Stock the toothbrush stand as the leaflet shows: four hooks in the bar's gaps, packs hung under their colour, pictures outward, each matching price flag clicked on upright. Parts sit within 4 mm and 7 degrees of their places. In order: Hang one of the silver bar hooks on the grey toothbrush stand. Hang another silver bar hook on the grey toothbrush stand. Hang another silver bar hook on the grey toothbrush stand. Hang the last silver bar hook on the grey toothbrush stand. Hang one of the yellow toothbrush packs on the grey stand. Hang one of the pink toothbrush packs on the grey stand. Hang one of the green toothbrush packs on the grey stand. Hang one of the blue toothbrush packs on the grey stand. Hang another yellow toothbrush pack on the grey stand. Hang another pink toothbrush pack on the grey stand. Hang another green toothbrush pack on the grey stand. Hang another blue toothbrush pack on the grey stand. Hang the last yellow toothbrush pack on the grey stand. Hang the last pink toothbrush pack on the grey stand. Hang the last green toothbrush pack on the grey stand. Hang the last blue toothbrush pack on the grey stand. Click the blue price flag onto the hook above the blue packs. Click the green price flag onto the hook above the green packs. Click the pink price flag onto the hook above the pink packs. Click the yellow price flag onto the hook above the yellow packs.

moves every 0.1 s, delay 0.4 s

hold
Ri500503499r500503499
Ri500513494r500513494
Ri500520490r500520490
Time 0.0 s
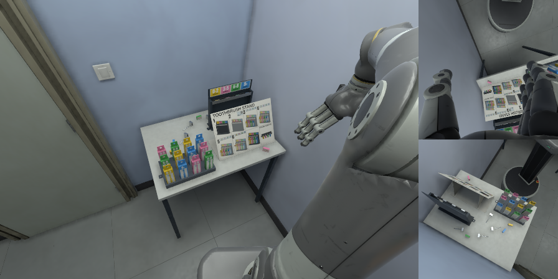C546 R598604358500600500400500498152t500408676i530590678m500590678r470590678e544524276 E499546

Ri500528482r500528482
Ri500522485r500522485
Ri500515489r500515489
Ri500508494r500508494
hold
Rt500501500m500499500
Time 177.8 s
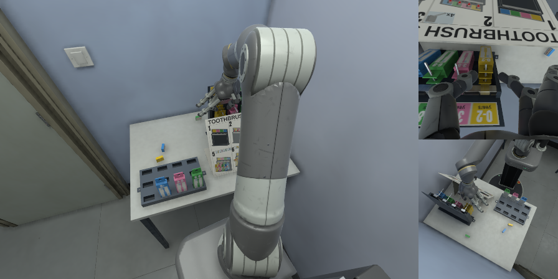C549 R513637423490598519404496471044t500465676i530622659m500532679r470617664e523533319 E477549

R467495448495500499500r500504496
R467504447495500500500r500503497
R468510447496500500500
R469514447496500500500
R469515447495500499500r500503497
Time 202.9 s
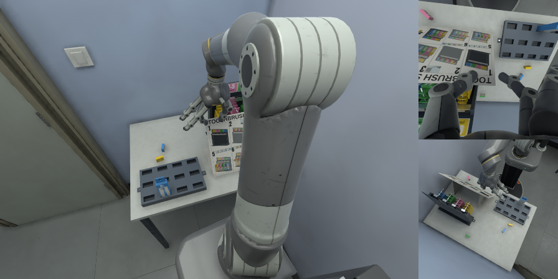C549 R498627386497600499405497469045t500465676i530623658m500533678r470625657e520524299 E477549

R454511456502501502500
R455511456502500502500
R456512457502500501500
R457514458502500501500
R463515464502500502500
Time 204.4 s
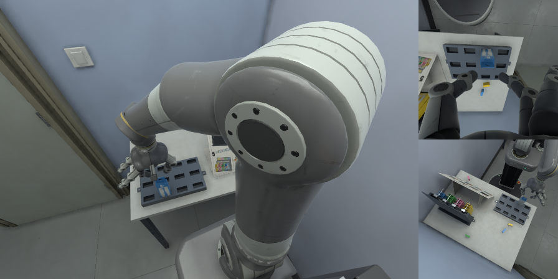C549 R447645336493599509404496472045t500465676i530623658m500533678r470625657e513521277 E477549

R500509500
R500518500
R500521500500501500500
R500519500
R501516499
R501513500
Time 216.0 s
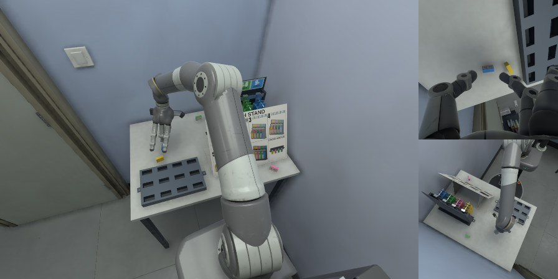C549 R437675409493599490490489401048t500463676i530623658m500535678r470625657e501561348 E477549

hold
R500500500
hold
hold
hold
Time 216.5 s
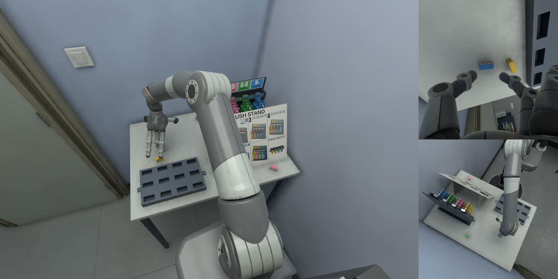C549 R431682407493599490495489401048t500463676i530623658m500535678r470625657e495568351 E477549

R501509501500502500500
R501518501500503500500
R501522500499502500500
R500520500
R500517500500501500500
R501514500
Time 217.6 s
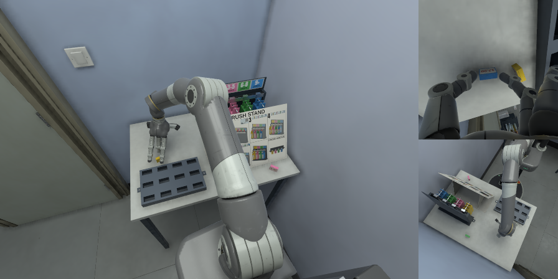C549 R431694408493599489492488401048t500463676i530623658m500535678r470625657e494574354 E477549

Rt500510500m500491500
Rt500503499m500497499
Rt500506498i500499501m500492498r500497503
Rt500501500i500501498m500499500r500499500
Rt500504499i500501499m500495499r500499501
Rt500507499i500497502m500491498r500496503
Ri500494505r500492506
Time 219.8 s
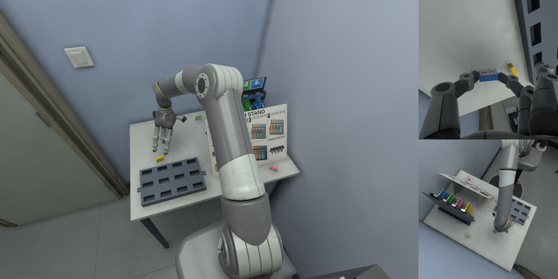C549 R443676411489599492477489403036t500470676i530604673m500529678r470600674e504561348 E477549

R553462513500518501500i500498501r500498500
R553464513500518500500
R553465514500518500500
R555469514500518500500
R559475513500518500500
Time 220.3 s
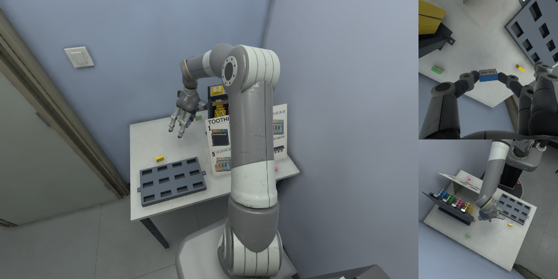C549 R472654418485599497445489417036t500470676i530602673m500529678r470596676e519547338 E477549

R562483511500517500500
R564490510500516500500
R565497509500516501500
R565501508501515501500
R565503507501515500500
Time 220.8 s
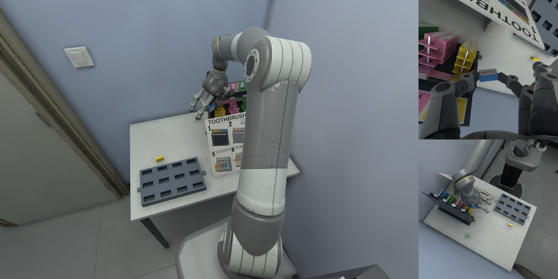C549 R502636425484599503420489441036t500470676i530601674m500529678r470594676e529541330 E477549

R565503507501515500500
R564506507500513499500
R562510507500512499500
R551516506501508499500
R537520505501503500500
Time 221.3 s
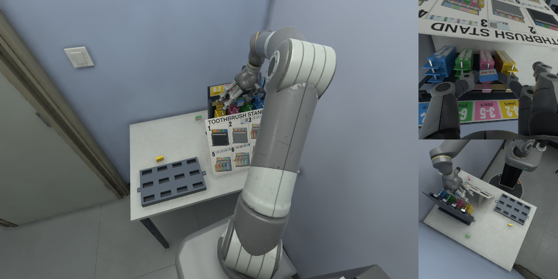C549 R538634430484598508406488468036t500470676i530600674m500529678r470594676e540542329 E477549

R522519503502500500500
R510513501
R502506499
R500502499
hold
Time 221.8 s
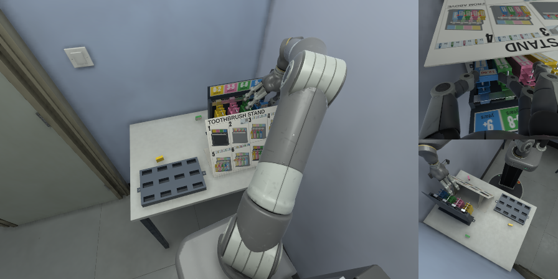C549 R568641434486598511402488485036t500470676i530600674m500529678r470594676e551550334 E477549

hold
hold
hold
R500503503499497500500
R500505506499496501500
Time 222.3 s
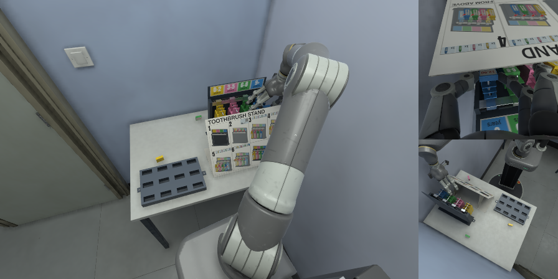C549 R571645434486598513402488485036t500470676i530600674m500529678r470594676e552551334 E477549

R499504508499497501500
R499501507
R498499506
R498500505
R499500503
hold
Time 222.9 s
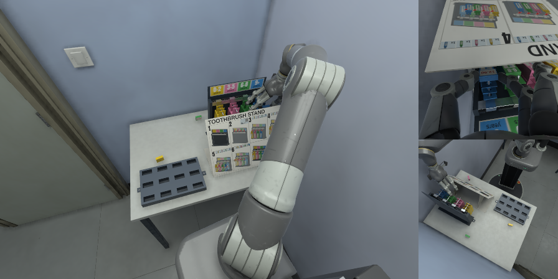C549 R571647436485598511403487481036t500470676i530600674m500529678r470594676e553554337 E477549

hold
hold
hold
R499499502
R498499504
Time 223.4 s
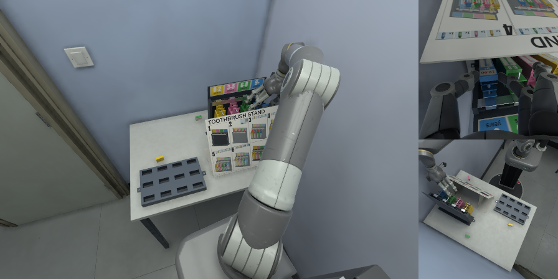C549 R570646438485598511403487480036t500470676i530600674m500529678r470594676e553556339 E477549

R498500505
R499500504
R500500503
R499499503
hold
hold
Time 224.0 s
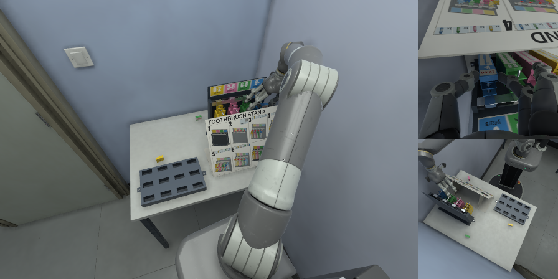C549 R570646440485598511403487480036t500470676i530600674m500529678r470594676e553557340 E477549

R501500499
R501500496
hold
R501500498
hold
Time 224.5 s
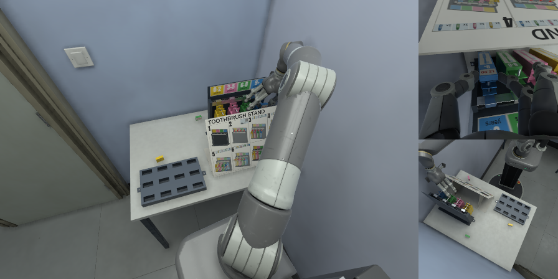C549 R570646441485598510403487480036t500470676i530600674m500529678r470594676e553558341 E477549

hold
hold
hold
Rt500504499i500499500m500493499
Rt500501500m500498500
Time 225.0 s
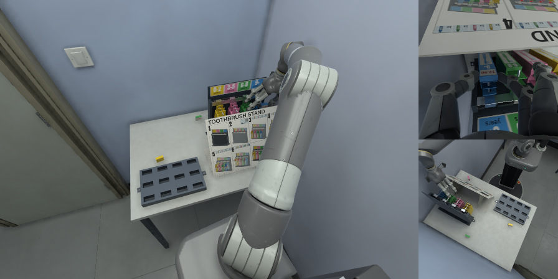C549 R570646440485598511403487480036t500470676i530600674m500529678r470594676e553557340 E477549

Rt500499500i500501500m500501500
Rt500498500i500501500m500502500
Rt500497500m500502500
hold
Rt500498500i500501499r500502499
hold
Ri500511493r500513494
Rt500499500i500515490r500516491
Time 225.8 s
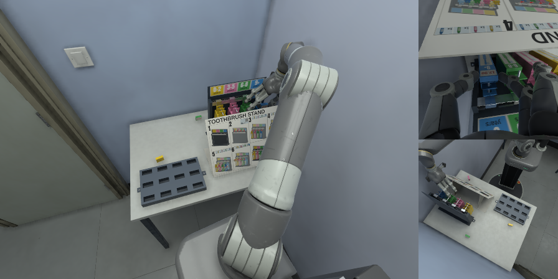C549 R570646440485598511403487480040t500468676i530601674m500531678r470594676e553557340 E477549

Ri500516489r500520488
Ri500514489m500501500r500518488
Ri500510492r500514490
R500499499t500498500i500507494m500503500
R500491498r500503497
R500482498500501500500
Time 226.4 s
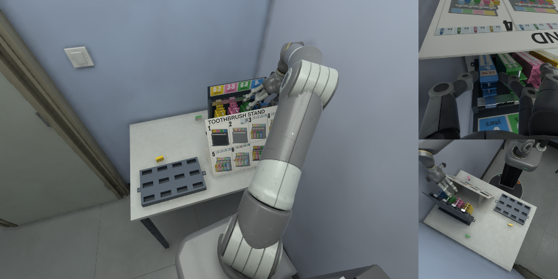C549 R570646440485598511403487480043t500466676i530613666m500532678r470610668e553557340 E477549

R498474498500503500500r500501499
R492471498499506500500
R479467501498517500500
R465465505496528501500
R457469507496534501500
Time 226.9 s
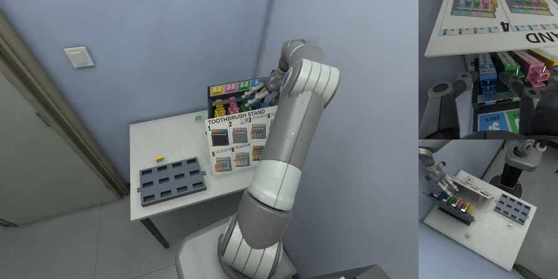C549 R570642439485598511403487481047t500464676i530624657m500534678r470623658e552556339 E477549

R456476509496536500500
R457480510496537501500
R457482512497537501500
R458485513497537502500
R457487513498537503500
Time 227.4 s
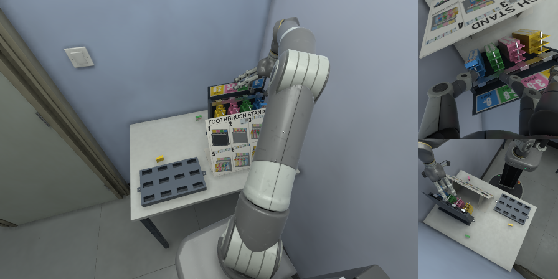C549 R557625440488599512403486521048t500464676i530624657m500535678r470625657e542549336 E477549

R457489513498537503500
R457490514499537503500
R457493515501537504500
R458494515503536505500
R459496516505536506500
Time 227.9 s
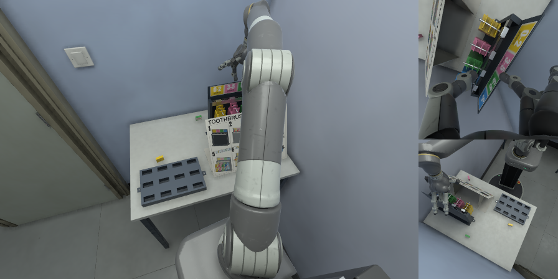C549 R533616447494599512442487580048t500464676i530624657m500535678r470625657e526550340 E477549

R458500517506535506500
R461512516505532506500
R465524514503529505500
R469539510501527504500
R472552508499525503500
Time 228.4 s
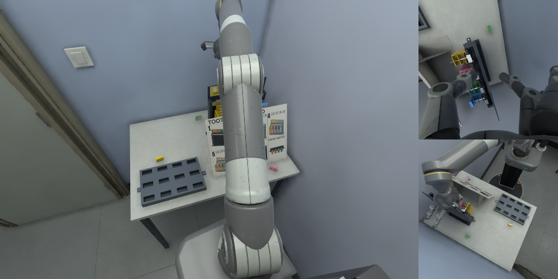C549 R509611455496598518510483598048t500464676i530624657m500535678r470625657e513555345 E477549

R475560507498522503500
R478563508499520503500
R482564508501519502500
R483564507502518502500
R488563507504517503500
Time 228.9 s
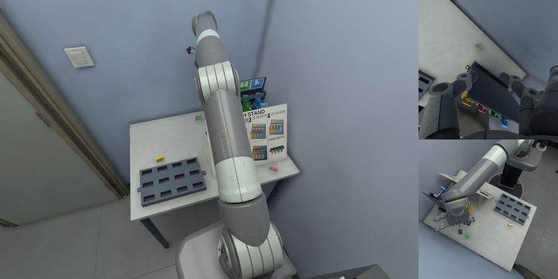C549 R490628462500598522562483577048t500464676i530624657m500535678r470625657e501563349 E477549

R493561507506516503500
R496551507504513502500
R497539507502509502500
R499524505501505501500
R501512502500502500500
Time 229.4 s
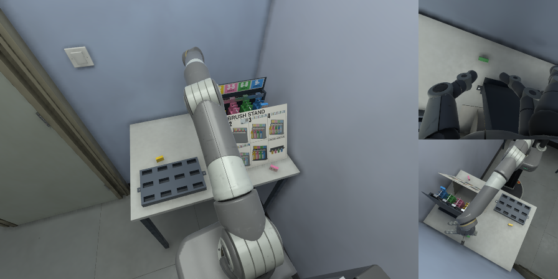C549 R480663466503598522586486549048t500464676i530624657m500535678r470624657e492578355 E477549

R500504501
hold
hold
hold
hold
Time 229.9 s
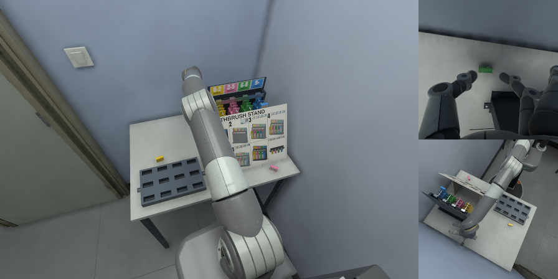C549 R479682469505597524593487535048t500464676i530624657m500535678r470624657e489589358 E477549

hold
R500509500500499501500
R499518500500498501500
R499522500500498500500
R499519501500498500500
R499517500
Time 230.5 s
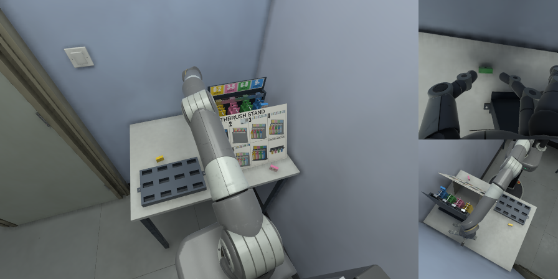C549 R479682469505597524593487535048t500464676i530624657m500535678r470624657e489589358 E477549

R500515500
R500508500
R500503500
hold
hold
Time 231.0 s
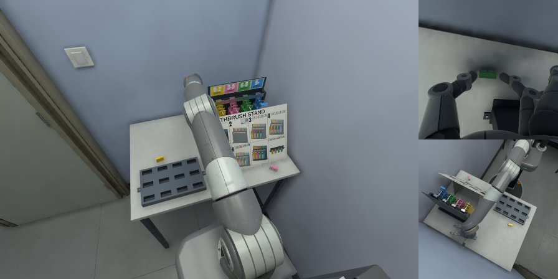C549 R479693470503597524592488538048t500464676i530624657m500535678r470624657e490595360 E477549

hold
Rt500509500m500491500
Rt500502500m500497500
Rt500505499i500496503m500493498r500496503
Rt500507498i500493506m500491497r500493506
Ri500492506r500493506
Ri500492506r500492506
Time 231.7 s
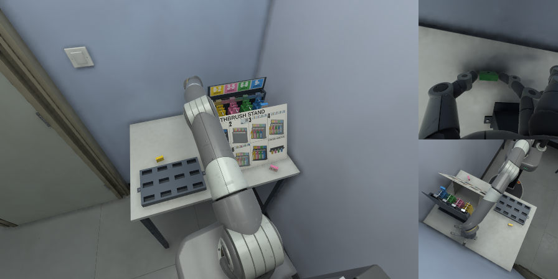C549 R478695470503597524592488538042t500467676i530624657m500531678r470624657e490596361 E477549

Ri500492506r500492506
Ri500492505r500492506
Ri500492505r500492505
R500495499i500492505r500492505
R500486499i500493504r500492505
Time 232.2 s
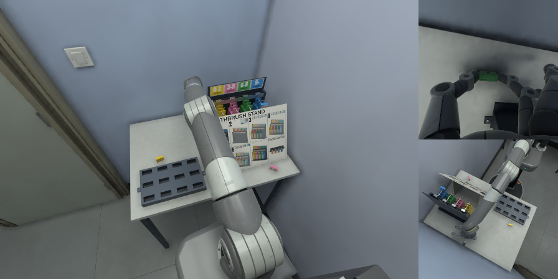C549 R478695470503597524592488538036t500469675i530615664m500529677r470616664e490596361 E477549

R500474498501499500500i500493504r500492505
R501463496503498499500i500493504
R502452495503497498500
R504443496501496498500i500494503r500499500
R509439500499497499500
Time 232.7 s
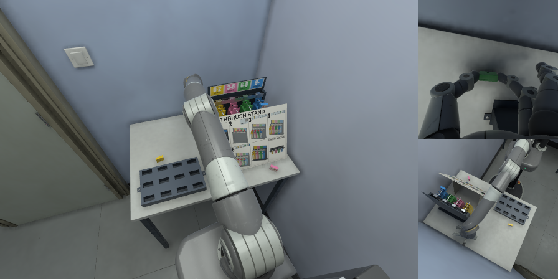C549 R479691469503597524592488538036t500469675i530604671m500529677r470604672e490594360 E477549

R515438502497498500500
R521440500i500498501r500498501
R527442497499500501500
R531444493500501502500
R535446489501501502500
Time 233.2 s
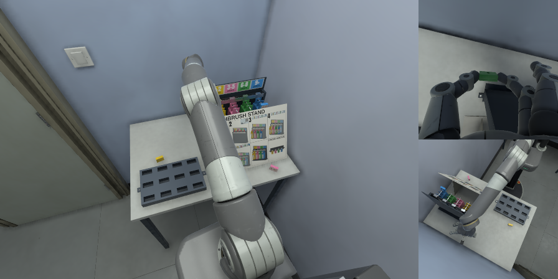C549 R481662468503596527589485543036t500469675i530596675m500529677r470599675e490576353 E477549

R537449487
R539451485501501501500
R539456482
R540464479500501500500
R540477476500501500500
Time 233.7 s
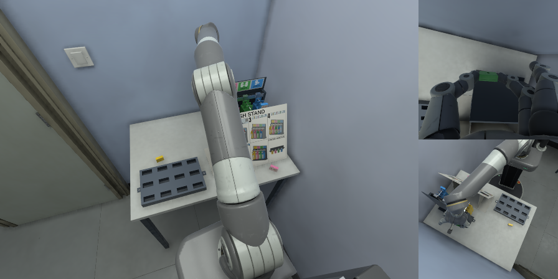C549 R497631464501596528590487542036t500469675i530594676m500529677r470597676e500562348 E477549

R540493473
R541509470
R543523469500500500500
R543532468
R542537469500501500500
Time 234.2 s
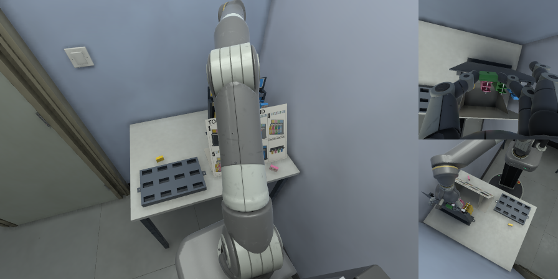C549 R519612453500596529590487541036t500469675i530594676m500529677r470597676e509546336 E477549

R538540472500502500500
R533542475500503500500
R525539481500504500500
R516533487501504500500
R508524493501504500500
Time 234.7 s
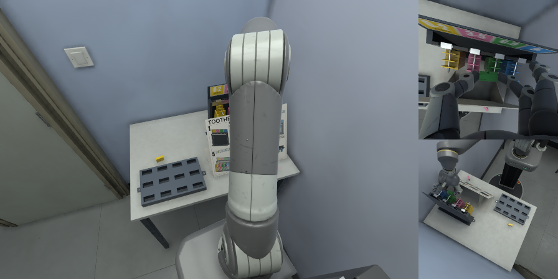C549 R542627436500595530591487540036t500469675i530594676m500529677r470597676e517536324 E477549

R503513497
R501505499
R500502499500501499500
hold
hold
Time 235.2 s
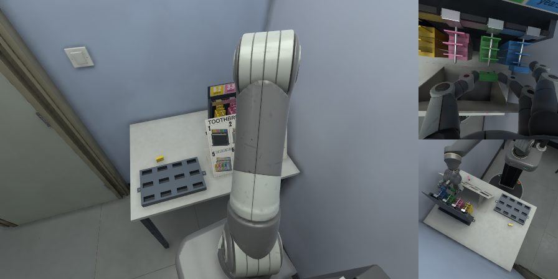C549 R553645428502595531593487534036t500469675i530594676m500529677r470597676e521536323 E477549

hold
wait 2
R499500504500500501500
R497501508499500501500
R497501509499500501500
R497500507
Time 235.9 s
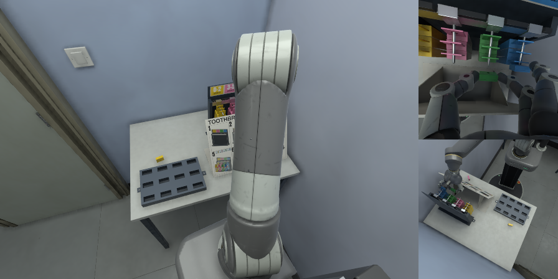C549 R553646428503595531593486533036t500469675i530594676m500529677r470597676e520536324 E477549

R499498505
R499500504
R499500504
hold
hold
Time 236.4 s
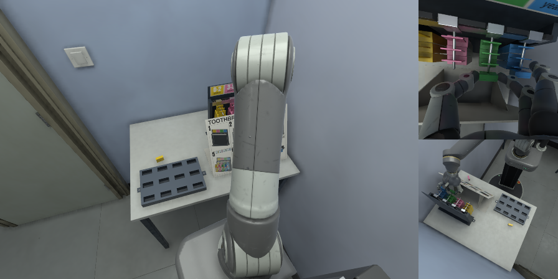C549 R552646432501595530593488534036t500469675i530594676m500529677r470597676e520538327 E477549

hold
hold
R499500502
R499500504
R498500504
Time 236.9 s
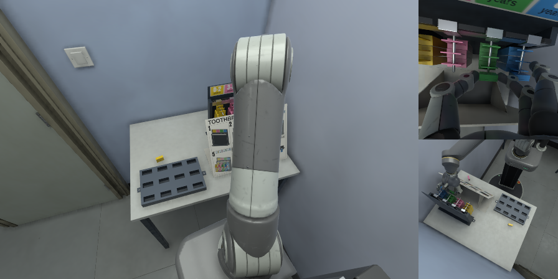C549 R551646433501595530593488534036t500469675i530594676m500529677r470597676e520539328 E477549

R499499503
R499499504
R499499504
hold
hold
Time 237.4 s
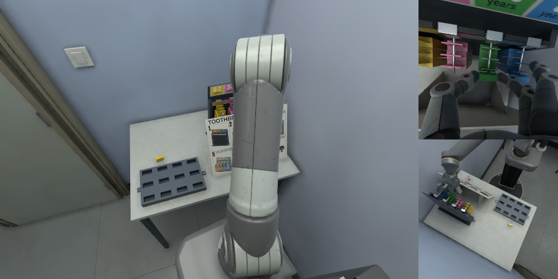C549 R551646434501595530593488533036t500469675i530594676m500529677r470597676e520539329 E477549

R500500500
R501500497
hold
hold
hold
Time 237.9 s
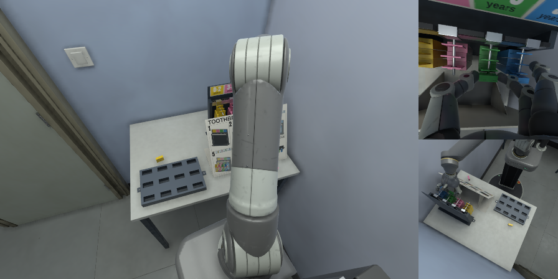C549 R551646435501595530594488533036t500469675i530594676m500528677r470597676e520540329 E477549

hold
R500500499
hold
hold
Rt500503500m500497500
